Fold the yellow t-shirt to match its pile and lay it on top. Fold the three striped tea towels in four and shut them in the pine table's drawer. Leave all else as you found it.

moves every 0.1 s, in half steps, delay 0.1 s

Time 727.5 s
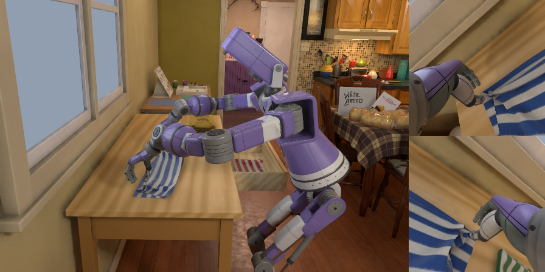C518 R447650680500600500400500508023t515528625i521566625m504566625r487567622e541598708 L439649563500600501599500487027t515474624i521432625m504432625r487431622e513591502

R502532498 L500530500498500498500
R502534498 L502534500
R504534498500498498500 L502534500
R504526498 L500528500
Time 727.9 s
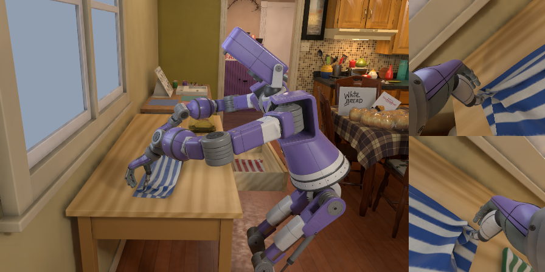C518 R448657680500600500400500507023t515528625i521566625m504566625r487567622e541601707 L440655563501600500599499487027t515474624i521432625m504432625r487431622e513595504

R502520498 L500520500
R500510500 L500510500
hold
L500500500
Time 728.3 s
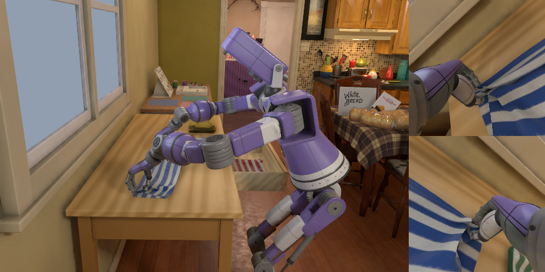C518 R448660680501600500400501507023t515528625i521566625m504566625r487567622e541602707 L440659563500600500599500487027t515474624i521432625m504432625r487431622e513596504

hold
Rt500502500i500498500m500498500r500498500 Lt500498500i500502500m500502500r500502500
R500500500t500506499r500494500 Lt500496499i500503499m500501500r500506500
Rt500502500r500498500 Lt500498500i500502500m500501500r500502500
Lt500496499i500503499r500505500
Rt500501500i500498500m500498500r500500499 Lt501491498i500505499m500502499
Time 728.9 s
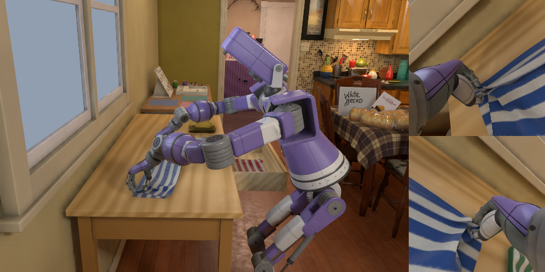C518 R448660680501600500400501507018t515531625i521564625m504564625r487564622e541602707 L440659563500600500599499487022t515471624i521435625m504433625r487435622e513596504

Rt500505499r500495500 Lt500501500i500499500m500501500r500501500
Rt500501500r500499500 Lt500498500i500501500m500501500r500502500
Lt499503502i500499501r500498500
Lt500499500r500502500
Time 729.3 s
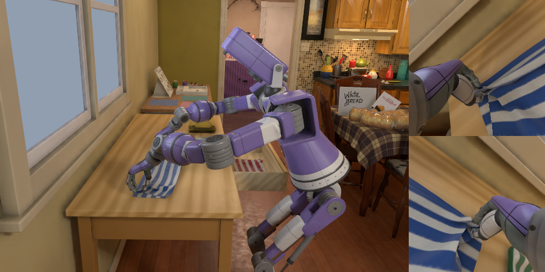C518 R448660680501600500400501507014t515533624i521562625m504562625r487562622e541602707 L440659563500600500599499487018t515468624i521437625m504435625r487438622e513596504

Lt500492498i500504499m500503499r500502500
Rt500501500i500498500m500498500r500498500 Lt500499500i500503500m500504500r500501500
Rt501506498i500497499m500498499r500494500 Lt500502500i500500501m500501500
Rt501513496i500493498m500496498 Lt500498500i500501500r500502500
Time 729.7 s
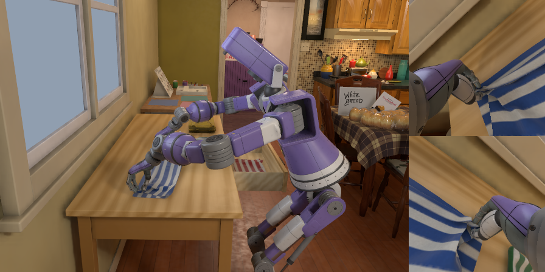C518 R448660680501600500400501507014t515533625i521561625m504561625r487562622e541602707 L440659563500600500599499487012t515465623i521439625m504437625r487439622e513596504

Rt502516495i500492497m500496498r500495500 Lt501489497i500506498m500502499r500503500
Rt501512496 Lt501484495i499509497m500504499
hold
Rt500508497i499495498m500497499 Li500505498r500502500
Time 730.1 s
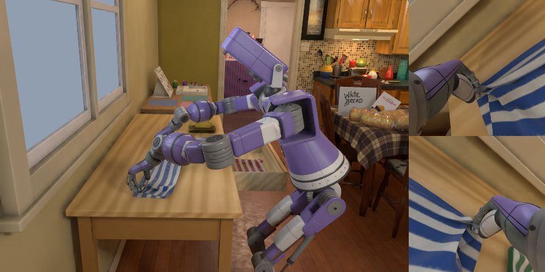C518 R448660680501600500400501507000t516543622i521557624m504558624r487556622e541602707 L440659563500600500599499487001t516457621i520443624m504440624r487442622e513596504

Lt501493498m500501500
Rr500499500 Lm500501500
Rt501508497i500494498
Lt500493497i499507498m500502499r500501500
Rm500498500
Lm500501500
Ri499493498 Lr500501500
Rm500499500r500499500 Lt501492497m500501500
Rt501508497 Li500508498
R502494502i500493498m501498500e498490502 L502494500
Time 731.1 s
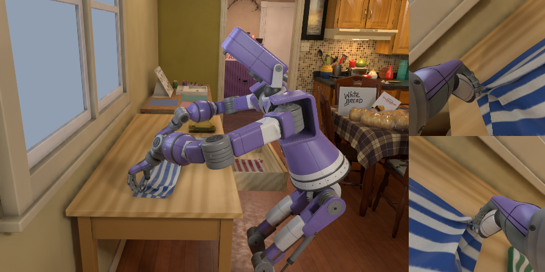C518 R448660680501600500400501507000t515544621i521557624m504556624r487555622e541602707 L440659563500600500599499487000t516457621i520443624m504442624r487444622e513596504

R504486502500502500500 L502488498m500501500
R506478504i500492497r500499500 L504480496t501491497r500501500
R508474506500502500500t502508497 L508478496m500501500
R508470508500502502500 L508474496500500502500i499508497
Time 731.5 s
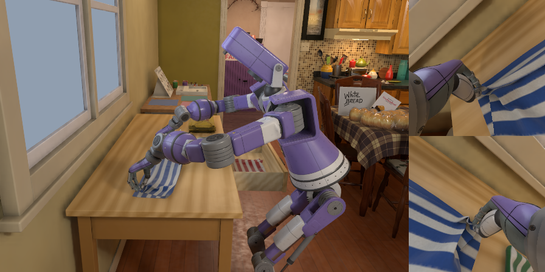C518 R449658680501600500400501508000t515546621i521557625m505554624r487554622e542600707 L440656562501600500599499488000t516457622i521443625m504443624r487445622e514595503

R510470508500504502500 L508474496t501490497m500502500r500501500e504482488
R512472510i499492497m500499499 L508474492
R512472510 L510474492i500509497
R512472512500502498500 L510476490t501490496i500511497m500502499r500501500
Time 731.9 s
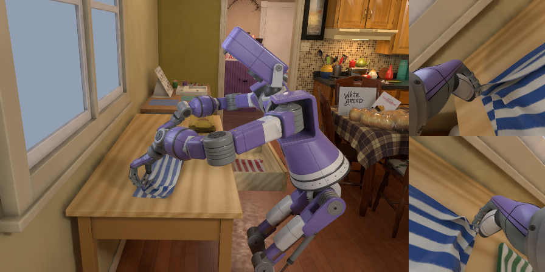C518 R451651682500600500400500510000t515546621i521557625m505554623r487553622e545597710 L442651561500600500599500488000t516456622i520442625m504444624r487446622e515591500

R514472510 L510476492
R512478508 L508482490r500501500
R508486508 L506486494t501489496i499511496m500503499r500501500
R504492504 Lr500501500
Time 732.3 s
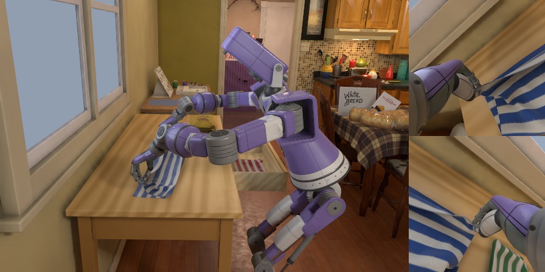C518 R454646684500600500401500511000t515546621i521557625m505553623r487553622e547594712 L444646559499600500599500487000t516456622i521443626m504444624r487447622e517589498

hold
R500500500 L500500500r500501500
hold
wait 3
R504490500 L504492498
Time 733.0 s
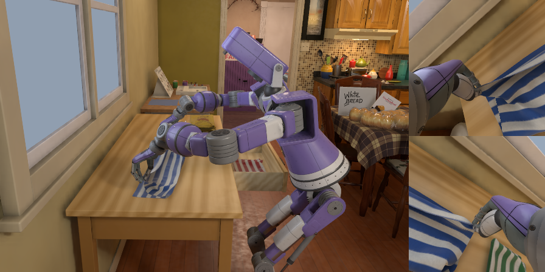C518 R454646685501600500401501511000t515546621i521557625m505553623r487553622e547594712 L444646559500600500599500487000t516456623i521442626m504445624r487448622e517589497

R508480500 L508484496
R516468500 L514472494500498500500
R520462498 L518466494
R524458498 L522462494
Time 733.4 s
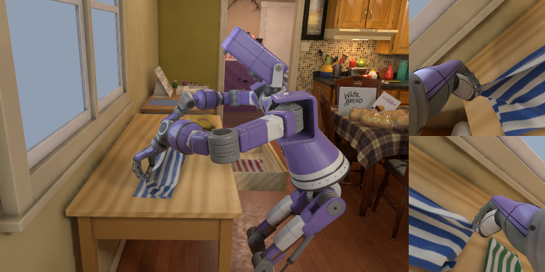C518 R457640684500600500401500511000t515546621i521557625m505553623r487553622e550592713 L447641558499600500599501488000t516456623i521442626m504445624r487448622e518587495

R526456498500500502500 L524464492
R528458498 L524464492500498498500e512476482
R528460498 L526464494
R530462498 L528466494
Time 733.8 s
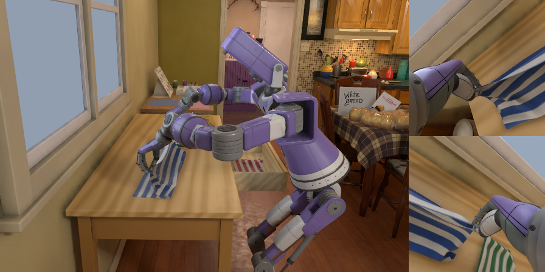C518 R461632684499600500401499511000t515546621i521557625m505553623r487553622e553589715 L451634557500600500599500489000t516456623i521442626m504445624r487448622e520584493

R530462498 L530466494
R532464496 L532468494
R534464496 L534468496
R534464496 L534470496
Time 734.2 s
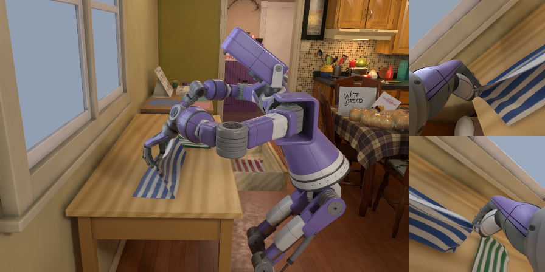C518 R469624683499600500401499511000t515546621i521557625m505553623r487553622e559584717 L458626555500600500599500489000t516456623i521442626m504445624r487448622e524581489

R536466496 L536470496
R538470494 L538474496
R542474494 L540478496
R544486494 L542488496
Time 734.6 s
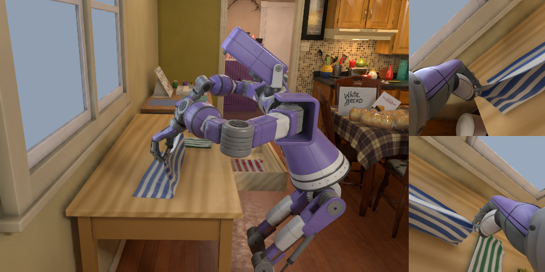C518 R475618682499600500401499511000t515546621i521557625m505553623r487553622e564581718 L465621555500600500599500489000t516456623i521442626m504445624r487448622e526579486

R546498496 L544496496
R546510494 L542504496e520494484
R544518496 L540512496
R542524496 L536516496
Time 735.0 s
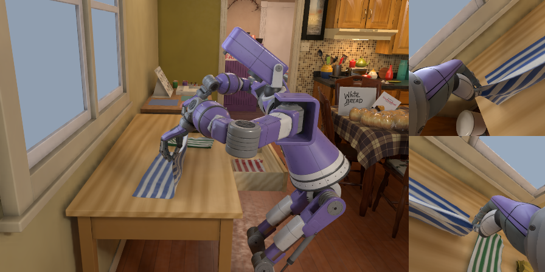C518 R486618681499600500401499511000t515546621i521557625m505553623r487553622e575575719 L475621554500600500599500489000t516456623i521442626m504445624r487448622e531578482

R540528496 L534522496
R538532496e534490498 L532522496
R534534498e532492498 L530524498
R532536498e526490496 L526528498
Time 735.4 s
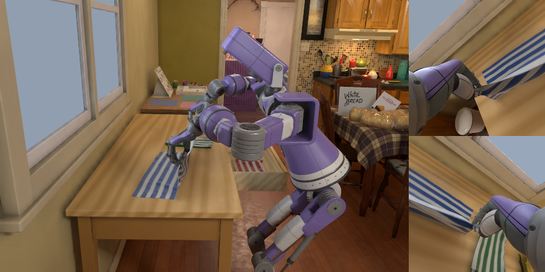C518 R493624681499600500401499511000t515546621i521557625m505553623r487553622e580572719 L481625553500600500599500489000t516456623i521442626m504445624r487448622e534579480

R530538498e522484496 L522530498
R522534498 L516528498
R514526500 L512522498
R506512500 L506510500
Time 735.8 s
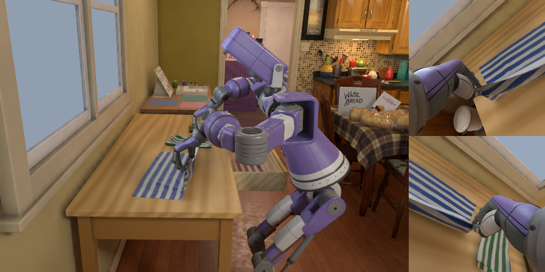C518 R499631680499600500401499511000t515546621i521557625m505553623r487553622e586569719 L485631553500600500599500489000t516456623i521442626m504445624r487448622e536582479

hold
R500500500
hold
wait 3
R490500502 L490500500
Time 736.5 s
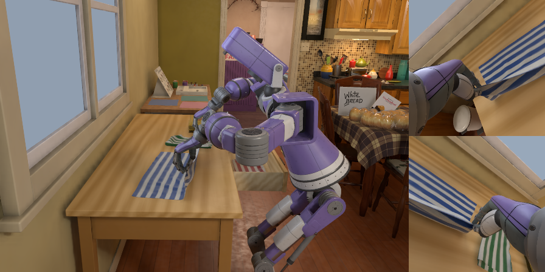C518 R499632680499600500401499511000t515546621i521557625m505553623r487553622e586569719 L486632553500600500599500489000t516456623i521442626m504445624r487448622e536582479

R478500504 L478500500
R464502506 L464502502
R456502508 L454502504
R452502510502502498500 L450502504502500502500
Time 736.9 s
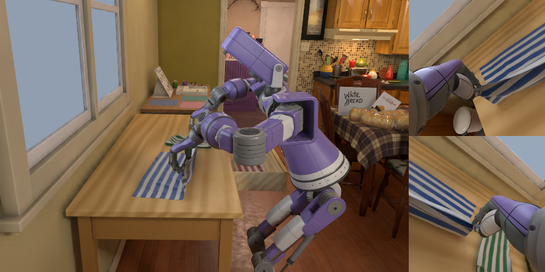C518 R494632681500600500401500510000t515546621i521557625m505553623r487553622e582571719 L480632553501600500599499489000t516456623i521442626m504445624r487448622e535583480

R450500510 L450502502
R450502508 L452504502e480496516
R450504508 L452506504
R450510510 L452510506
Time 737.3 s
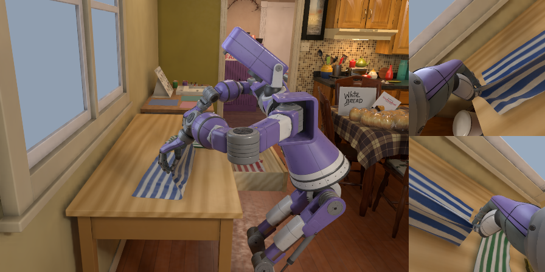C518 R482633683501600500401501511000t515546621i521557625m505553623r487553622e571578719 L469633554500600501599500489000t516456623i521442626m504445624r487448622e529583484

R452514510 L454516504
R454518508 L454518504
R456520506 L456518504
R456522508 L458520506
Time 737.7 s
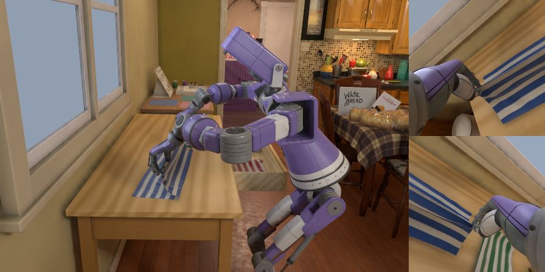C518 R473636685501600500401501511000t515546621i521557625m505553623r487553622e563584718 L459636555500600501599500489000t516456623i521442626m504445624r487448622e525585488

R456522508 L458524506
R458524508 L458526504
R458526506 L458526504
R460528506 L460526504e480504522
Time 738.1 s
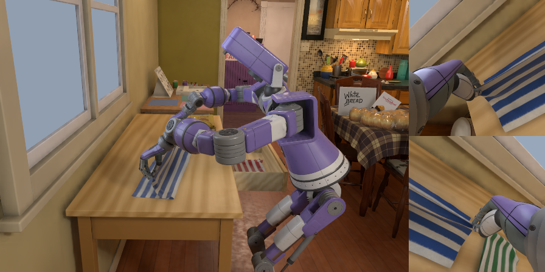C518 R464641686501600500401501511000t515546621i521557625m505554623r487553622e556589716 L451641556500600501599500489000t516456623i521442626m504445624r487448622e521587492

R460530506e470516488 L462530504
R462534506 L462532504
R464532506 L464532504
R474530504 L472530502
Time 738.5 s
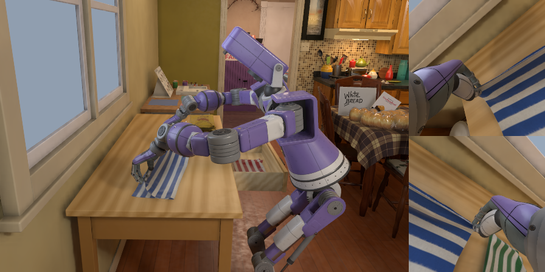C518 R457647687501600501401501511000t515546621i521557625m505554623r487553622e551591714 L444647557500600501599500489000t516456623i521442626m504445624r487448622e518588496

R482520502500500502500 L480520502
R490510502
hold
L500500500
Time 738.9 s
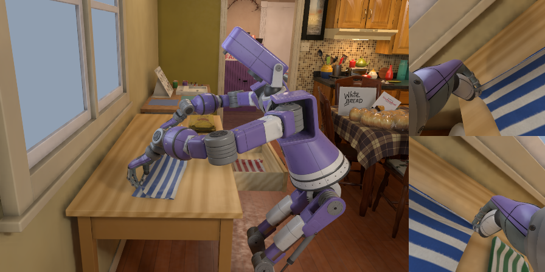C518 R453651688500600500401500511000t515546621i521557625m505554623r487553622e547594712 L440650558500600501599500489000t516456623i521442626m504445624r487448622e516591499

R500500500
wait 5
R498504500 L496504500
R494508500 L492508502
R490514502 L488516502
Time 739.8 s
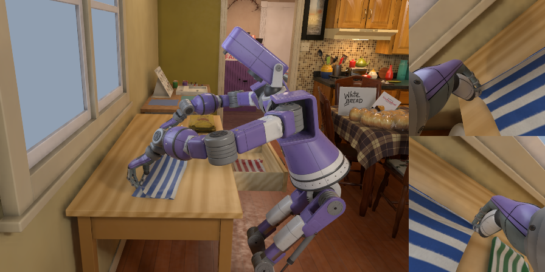C518 R453651687500600500401500511000t515546621i521557625m505554623r487553622e547594712 L440651558500600501599501489000t516456623i521442626m504445624r487448622e516591499

R488518502500498500500 L484520502498500500500
R488524500 L484524504
R488524500 L486524504498500498500
R488526500500500492500 L486528502500500492500
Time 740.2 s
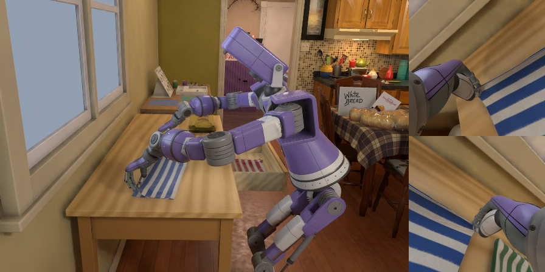C518 R451655688500600500401500510000t515546621i521557625m505554623r487553622e545597710 L437655558500600500599500489000t516456623i521442626m504445624r487448622e514593503

R488526500500500486500 L486526502500500486500
R490520500500500486500 L488520500500500486500
R494514500500500488500 L492514502500500490500
L498506502500500494500
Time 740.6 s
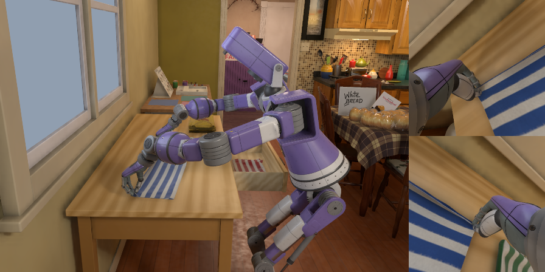C518 R449660688507600500401507510000t515546621i521557625m505554623r487553622e541599707 L435660558508600500599492489000t516456623i521442626m504445624r487448622e511594507

L500502500
R500500498 Li500512496
hold
hold
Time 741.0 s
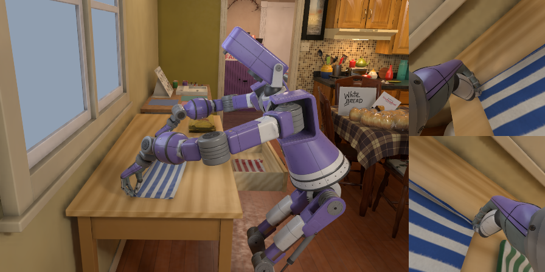C518 R449660688510599500401510510000t515546621i521557625m505554623r487553622e539599706 L435661559511599500599490489000t516456623i521443626m504445624r487448622e511595508

Lt501488495
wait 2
R496500502 L498500500t500493497i498509497m500501500r500499500
R494502502 L494500500t499503500i499502499m500498501r500494500
R492502500t501502500i500495499m500501501r500501500 L492500500t499509501i499498499m500496501r500492500
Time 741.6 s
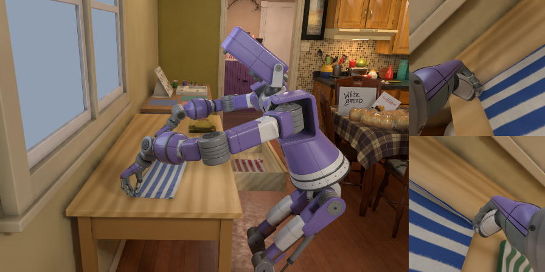C518 R448660688510599500401510510000t515546621i521557625m505554623r487553622e539599706 L434661559510599500599490489000t516457623i521443626m504445624r487448622e511595508

R490502500t501493502i500501500m499505502r500506500 L490500500t499509502m500496501
R486500502t500486503i500505501m499508502r500509500 L488500502500498500500t499511502i500494500m500495501r500494500
R482500502i500504501m499506502r500507500 L484500502t500505501
R476498502t500486502i500508500m500510501r500508500 L478500502t500506500i500494500m500494500r500494500
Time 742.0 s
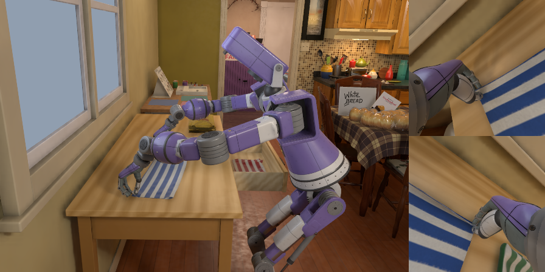C518 R445661688510599500401510510010t515535624i521560626m504560625r487561622e537600704 L432660559510599500599490490014t515468625i521439625m504439626r487439622e509595511

R468496502t500495501i500503500m500503501r500503500 L470498502t500501500i500498500m500498500r500498500
R464488504t500494500i500506500m500506500r500506500 L466490504t500505500i500495500m500495500r500495500
R468480502t500499500i500502500m500501500r500502500 L468478504500502500500t500502500i500498500m500498500r500498500
R480466498500492504500t500496500i500505500m500505500r500505500 L482466506500506504500t500505500i500495500m500495500r500495500
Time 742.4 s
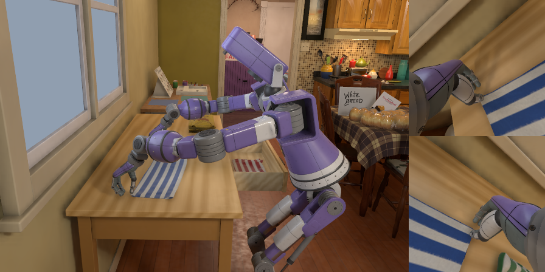C518 R439659688510599500401510510024t515528624i521566626m504566626r487566622e531600700 L425659559511599500599489490023t515472625i521434625m504434625r487434622e507595517

R494458492498486508500t500498500i500501500m500502500r500502500 L496458508502510508500t500502500i500498500m500498500r500498500e500478486
R504456488498482510500t500496500i500504500m500504500r500504500 L510458510502512510500t500505500i500496500m500496500r500496500
R508456482498478510500t500498500i500501500m500501500r500502500e520480520 L514456512500514512500t500502500i500498500m500498500r500498500
R512460478500476510500t500496500i500504500m500504500r500504500 L518458514500516510500t500505500i500496500m500496500r500496500
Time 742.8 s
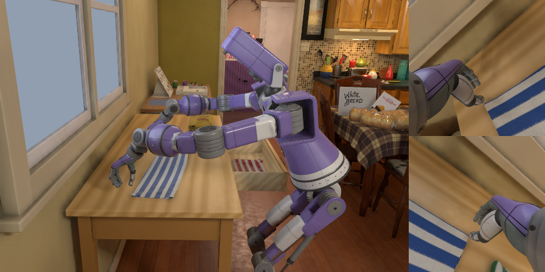C518 R438651686505600500400505500029t515525625i521569626m504569626r487570622e532598702 L426651561505600500598495483029t515475625i521431625m504431625r487431622e507591514

R514462476500476508500t500498500i500502500m500502500r500502500 L520460516500516508500t501502500i500498500m500498500r500498500
R514464474498474504500t500495500i500504500m500504500r500504500 L524464518502518504500t501505500i500496500m500496500r500496500
R514462472498472502500t500498500i500502500m500501500r500501500 L526466520500522502500t500502500i500498500m500498500r500498500
R518468472500472500500t500495500i500504500m500504500r500504500 L528468520500524500500t500504500i500496500m500496500r500496500
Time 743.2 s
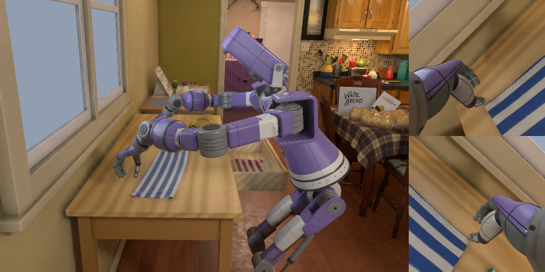C518 R441643681500600500402500482036t515521625i521573626m504573626r487573622e536595705 L430643565500600500596500471037t515479625i521427625m504427626r487427622e509588508

R520472472500474500500t501498500i500502500m500502500r500502500 L530470520500522500500t500502500i500498500m500498500r500498500
R520474470498474500500t501496500i500504500m500505500r500505500 L534472522502520498500t500504500i500496500m500496500r500496500
R522474468498476500500t500498500i500502500m500502500r500502500 L536476522500520498500i500498500m500498500r500498500
R524478468500476500500t500496500i500504500m500504500r500504500 L536478522500520500500t500504500i500496500m500496500r500496500
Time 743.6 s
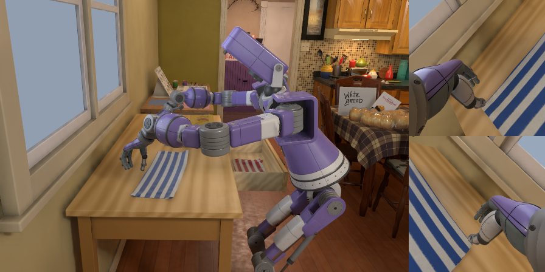C518 R445636674500600500408500462045t515517625i521577626m504577626r487578622e538593707 L437636569500600500589500455045t515483625i521423625m504423626r487423622e511585505

R524482468500476500500t500498500i500502500m500501500r500501500 L536482522500520500500i500498500m500498500r500498500
R520488476500482498500t500497500i500503500m500503500r500503500 L530486518500514500500t500503500i500497500m500497500r500497500e504486490
R514492482500488498500 L522492512500510498500e502488494
R506494490500494500500t500498500 Li500499500
